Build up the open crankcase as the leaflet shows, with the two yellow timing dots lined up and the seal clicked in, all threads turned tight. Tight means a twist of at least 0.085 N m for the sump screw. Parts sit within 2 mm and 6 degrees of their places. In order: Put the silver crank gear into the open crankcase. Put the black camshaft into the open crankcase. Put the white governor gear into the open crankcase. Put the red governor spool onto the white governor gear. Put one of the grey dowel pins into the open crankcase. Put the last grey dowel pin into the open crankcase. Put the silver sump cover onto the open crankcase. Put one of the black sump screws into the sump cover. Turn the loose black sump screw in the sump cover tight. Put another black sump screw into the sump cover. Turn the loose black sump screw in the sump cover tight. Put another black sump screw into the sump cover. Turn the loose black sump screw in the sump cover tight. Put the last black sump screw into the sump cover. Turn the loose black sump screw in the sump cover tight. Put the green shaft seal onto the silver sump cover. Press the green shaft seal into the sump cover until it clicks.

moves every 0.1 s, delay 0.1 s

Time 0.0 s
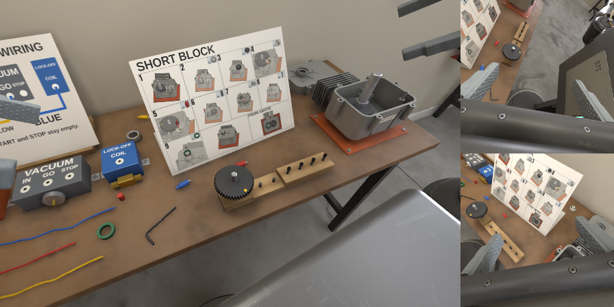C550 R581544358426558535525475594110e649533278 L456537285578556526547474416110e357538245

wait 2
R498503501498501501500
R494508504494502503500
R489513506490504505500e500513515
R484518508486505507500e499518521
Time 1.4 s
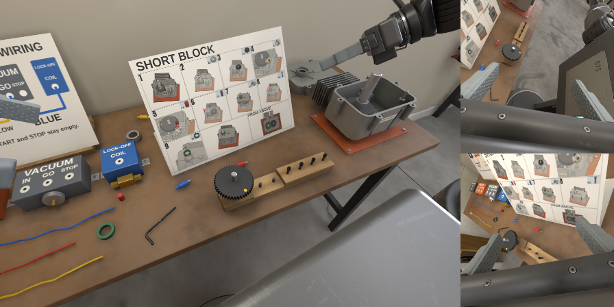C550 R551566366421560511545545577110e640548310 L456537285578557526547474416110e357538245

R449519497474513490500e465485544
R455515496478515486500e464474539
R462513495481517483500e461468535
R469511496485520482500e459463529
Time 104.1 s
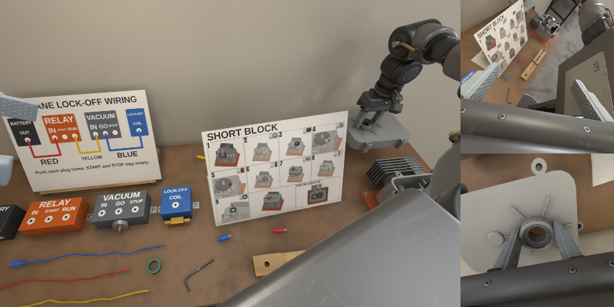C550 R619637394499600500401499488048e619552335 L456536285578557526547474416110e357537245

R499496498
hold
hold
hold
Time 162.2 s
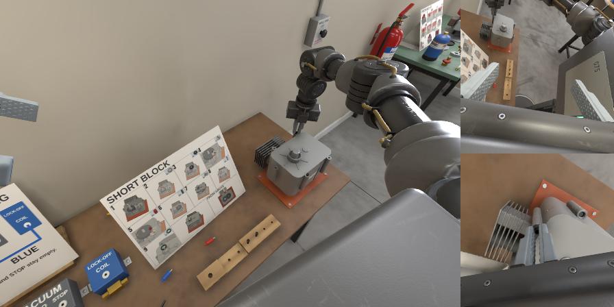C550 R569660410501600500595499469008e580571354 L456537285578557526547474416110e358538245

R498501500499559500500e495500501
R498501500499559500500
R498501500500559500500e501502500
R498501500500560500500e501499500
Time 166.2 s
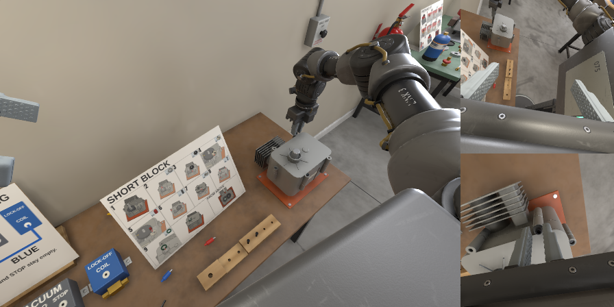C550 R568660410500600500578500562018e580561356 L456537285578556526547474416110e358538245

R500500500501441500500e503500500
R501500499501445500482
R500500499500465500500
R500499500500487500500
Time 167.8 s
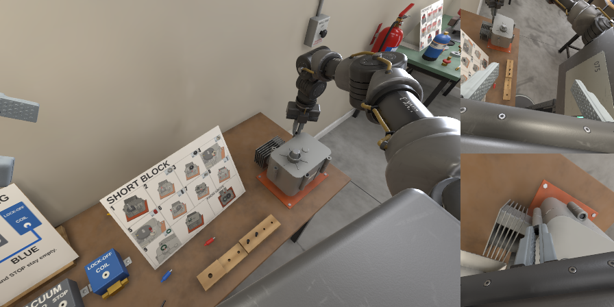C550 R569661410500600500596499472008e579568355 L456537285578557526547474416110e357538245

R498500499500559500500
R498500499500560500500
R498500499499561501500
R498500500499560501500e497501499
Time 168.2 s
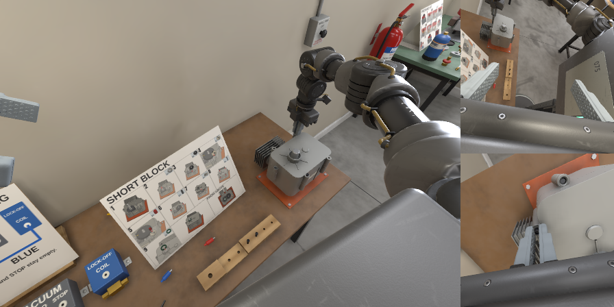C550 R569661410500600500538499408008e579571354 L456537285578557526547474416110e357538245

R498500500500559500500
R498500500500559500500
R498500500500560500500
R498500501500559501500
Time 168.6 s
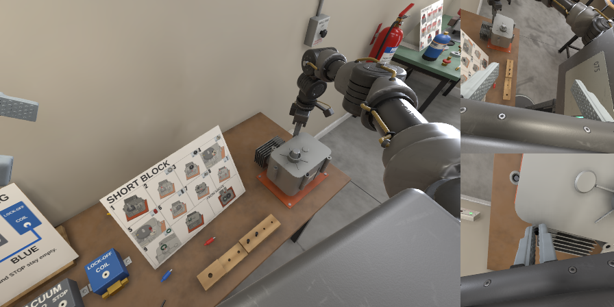C550 R569660409500600499452499412008e579572354 L456536285578557526547474416110e358537245

R498500501500560501500
R498500501500560500500
R498500501500560500500
R498500501500560501500
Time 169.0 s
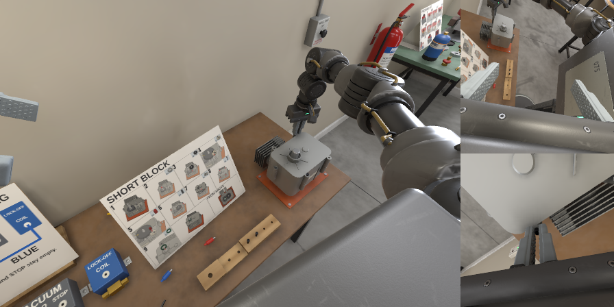C550 R569660409500600499401500484008e579575354 L456536285578557526547474416110e358537246

R499500501500559501500
R499500501500555500510
R499500501501535500500
hold
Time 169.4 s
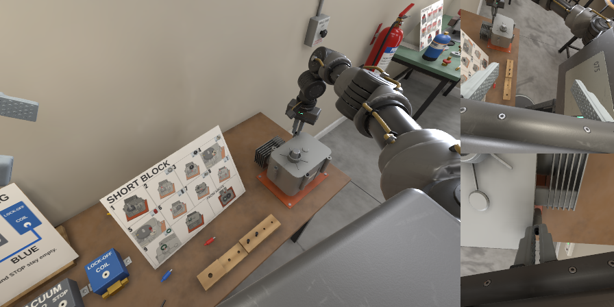C550 R569660409500600499421500562008e578577353 L456536285578557526547474416110e358537245

R500500501
hold
R500500500500500500500
hold
hold
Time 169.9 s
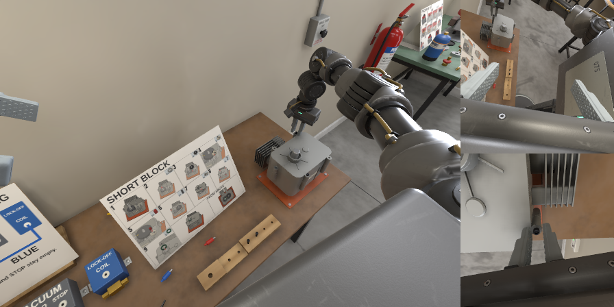C550 R568661410500600500424500565018e579577353 L456536285578557526547474416110e358537245

hold
hold
hold
R501499499
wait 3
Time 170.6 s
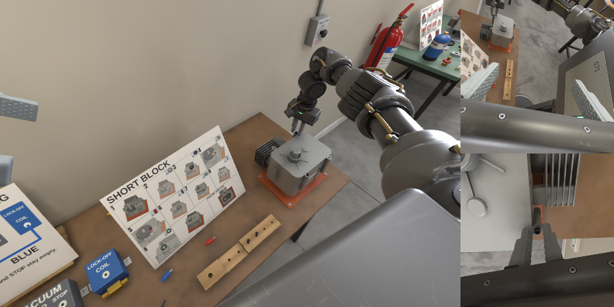C550 R569660409500600500424499565018e580577353 L456536285578557526547474416110e358537245

R499500500500475500500
R499500500500450500500
R500499500500441500500
R501499500500441500500e499491502
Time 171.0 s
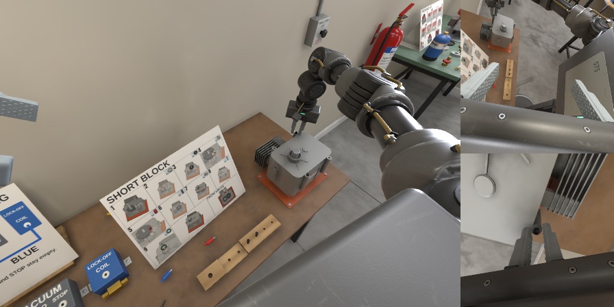C550 R568660409499600500403499523018e579577353 L456536285578557526547474416110e358537245

R500500500500440500500
R500500500500440500500
R500500500501441500500
R500500500501440500500
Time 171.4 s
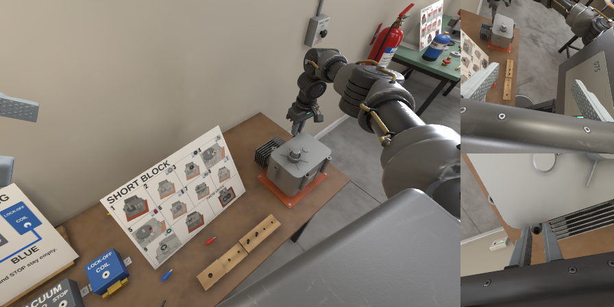C550 R568661410499600499421499438018e578574354 L456537285578556526547474416110e358538245

R500500500500440500500
R499499500500440500500e499489503
R500499499500440500500
R500500499500441500500
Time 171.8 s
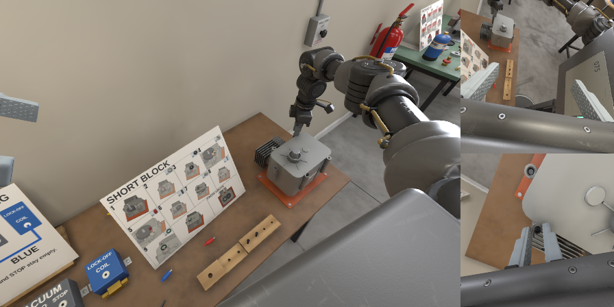C550 R568661409500600499499499400018e579571354 L456537285578557526547474416110e358538245

R500500500500440500500
R500500500501440500500
R500500500501440500500
R500500500500441500500
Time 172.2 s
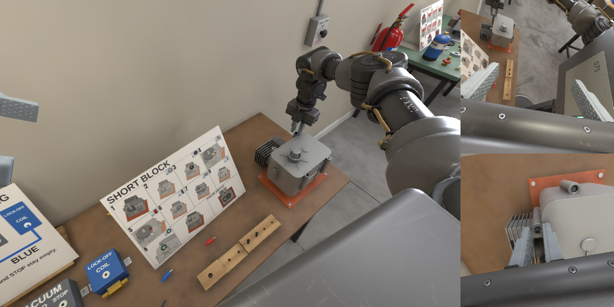C550 R569661409500600499578499437018e580567355 L456537285578556526547474416110e358538245

R500499500500441500500
R500499500500440501500
R500500500500440500500
R500500500501441500500
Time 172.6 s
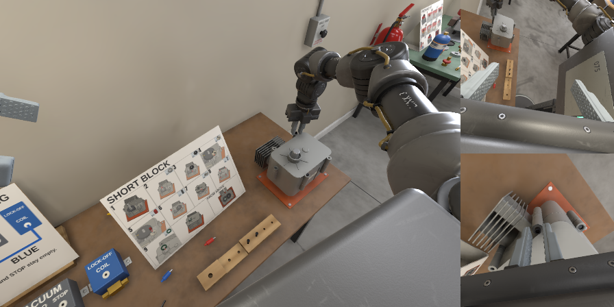C550 R569661410500600499598500522018e580564355 L456537285578556526547474416110e358538245

R500500500501440501500
R500500500500440501500e500496500
R500499500500440500500e500500499
R500500499500444500482e501502499
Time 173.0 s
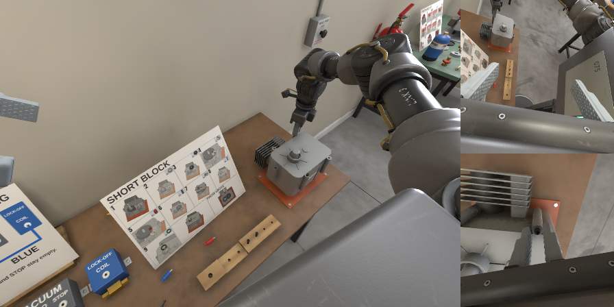C550 R568661410500600500544500590018e580561356 L456537285578557526547474416110e358538245

R500500500500465500500
R500500500500487500500
hold
hold
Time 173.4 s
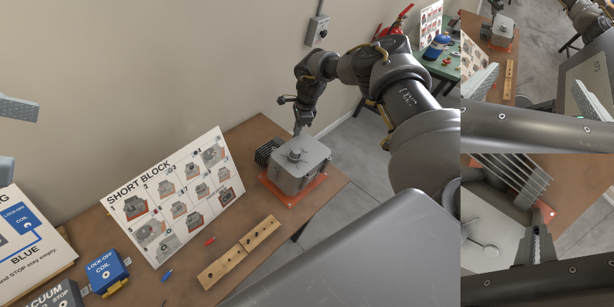C550 R569661410500600500502500600008e580561356 L456537285578557526547474416110e358538245

hold
R500500500500505500500
R500500500500525500500
R500500500500547500500
R500500500500558500500
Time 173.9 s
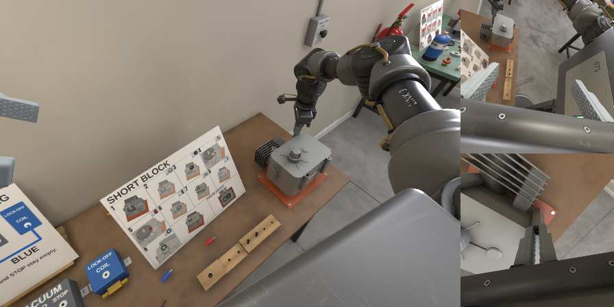C550 R569661410500600500518500598008e580562356 L456537285578557526547474416110e358538245

R500500500500559500500
R500500499500560500500
R500500499500560500500
R500500499499560500500
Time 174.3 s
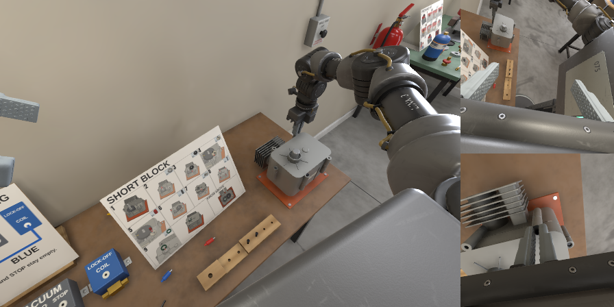C550 R569661410500600500587500549008e581566355 L456537285578557526547474416110e358538245

R500500499499560500500
R499500499500561500500
R499500499500560500500
R499500499499560500500
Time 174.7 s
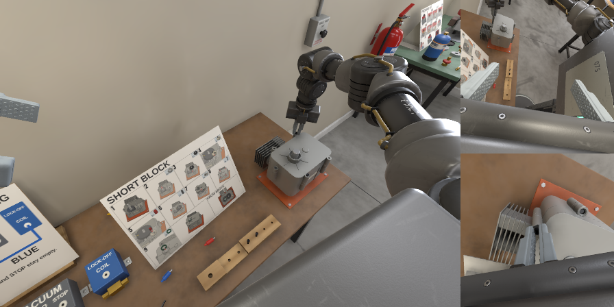C550 R569661409500600500592500462008e580570354 L456537285578557526547474416110e358538245

R499500499499560500500
R499500499500560500500e501502500
R499500499500559500500
R499500500500560500500
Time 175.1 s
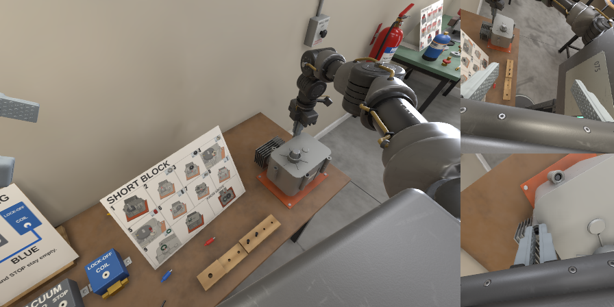C550 R569661409500600499528499404008e579572354 L456537285578557526547474416110e358538245

R499500500500560500500
R499500500500559501500
R499500500500560501500
R499500500500560501500
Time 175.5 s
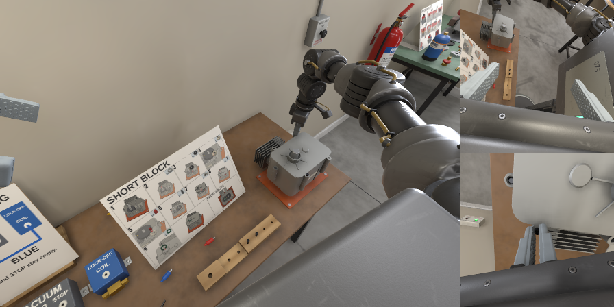C550 R569661409500600500442500419008e579574354 L456537285578557526547474416110e357538245

R499500500500560500500
R499500500500559500500
R499500500500560501500
R500500500500560501500
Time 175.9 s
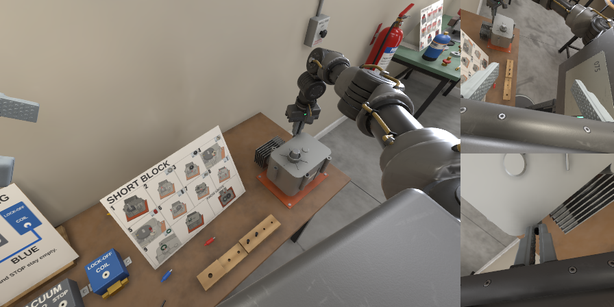C550 R569661409500600500400500495008e579577353 L456537285578557526547474416110e357538245

R500500500500557501510
R500500500500536500500
hold
hold
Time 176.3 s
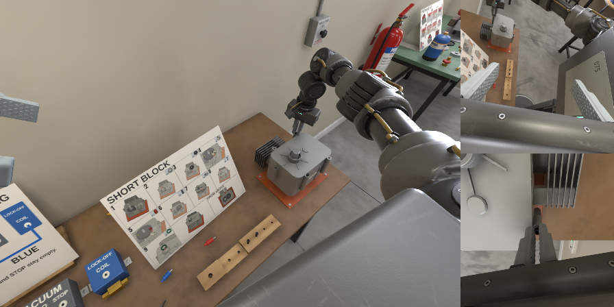C550 R569661409500600500423500564011e579578352 L456537285578557526547474416110e358538245

R500500500500496501500
R500500500500475500500
R500500500500452500500e500492501
R499500500500442500500
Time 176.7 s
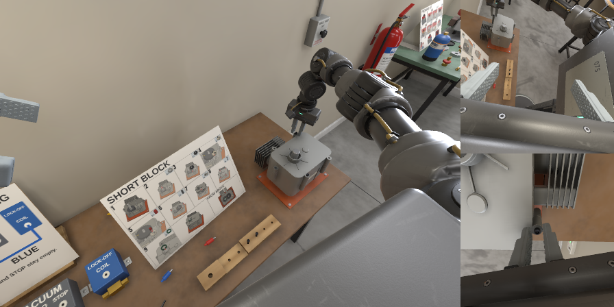C550 R569661409500600500415500553018e579578353 L456537285578557526547474416110e358538245

R500499500500441500500
R500499500500440500500
R500499500500439500500
R500500500500440500500
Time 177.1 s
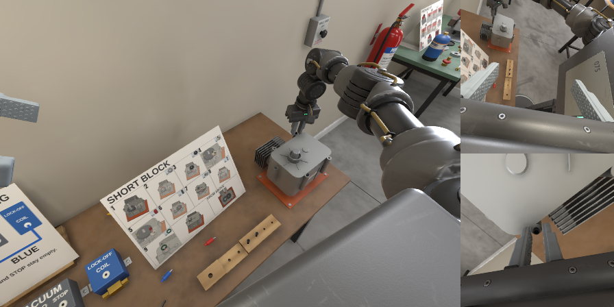C550 R569661409500600499405499468018e579575354 L456537285578556526547474416110e358538245

R500500500500441501500
R500500499500441500500
R500499500501441500500
R501500500501440500500
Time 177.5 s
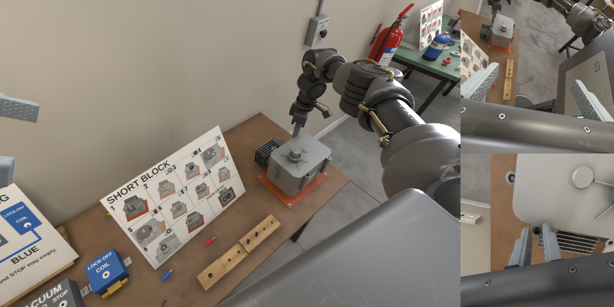C550 R568661409500600499466499406018e578573354 L456537285578557526547474416110e358538245

R501500500500440500500
R500500500500440500500
R499500500500440500500
R499499500501441500500
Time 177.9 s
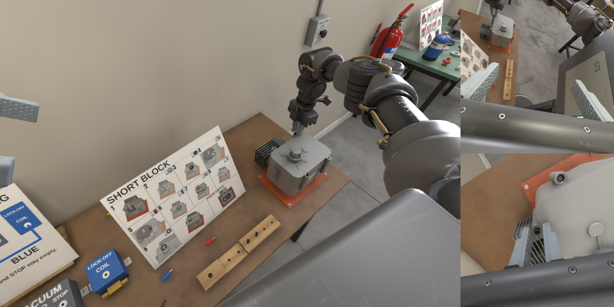C550 R569661409500600499553499415018e579570355 L456537285578557526547474416110e357538245

R499499500501440501500
R501499500500440500500
R501500500500440500500e500488501
R500500500500440500500
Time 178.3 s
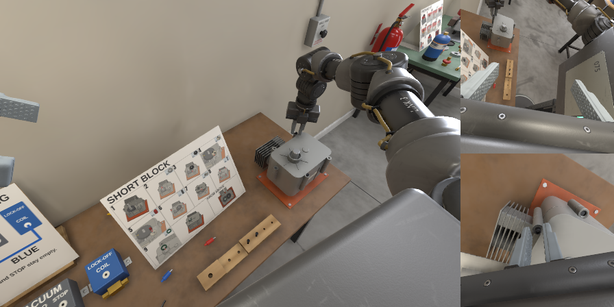C550 R569661409500600499599500488018e580567355 L456537285578557526547474416110e358538245

R500500499500441500500
R499500500501441501500
R500500500500440501500
R501499500500440500500e499494500
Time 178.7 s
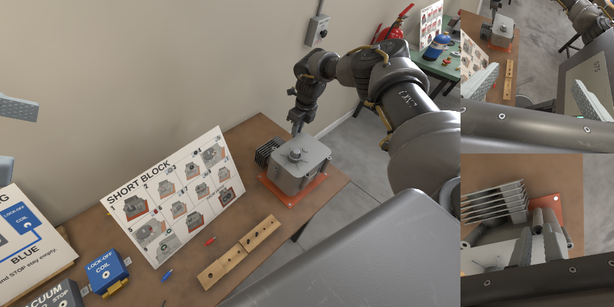C550 R569661409500600500571500570018e580562356 L456537285578556526547474416110e358538245

R500499500501444500482e502498501
R500500500501465500500
R500500500500487500500
hold
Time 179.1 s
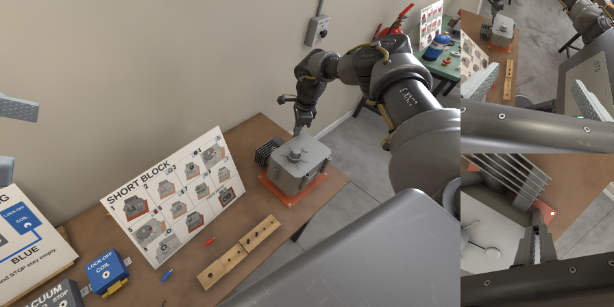C550 R569661410500600501504499600008e580561356 L456537285578556526547474416110e358538245

hold
hold
R500500500500525500500
R500500500500550500500
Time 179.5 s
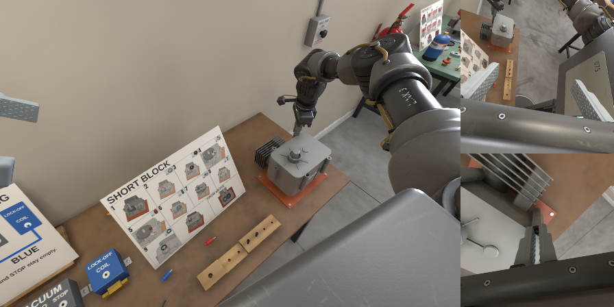C550 R569661410500600500506500600008e580561356 L456537285578556526547474416110e358538245

R500500500500560500500
R500500499500560500500
R500500499500560500500
R500500499499560500500
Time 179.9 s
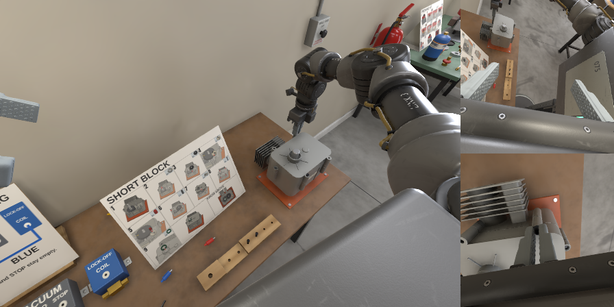C550 R569661410501600500582499558008e580564355 L456537285578557526547474416110e357538245

R500500499499559500500
R500500499500559500500
R499500499500560500500
R499500499500560500500
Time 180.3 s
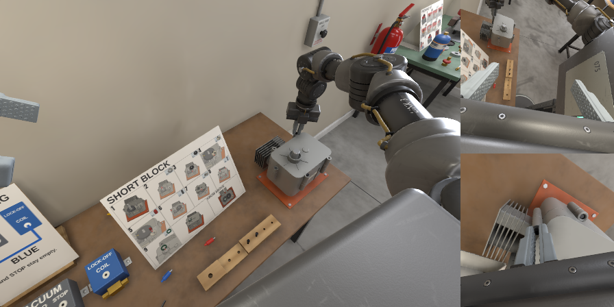C550 R569661410500600500596500473008e580569355 L456537285578557526547474416110e358538245

R499500499500560500500
R499500499500560500500
R499500499499560500500
R499500499499559501500
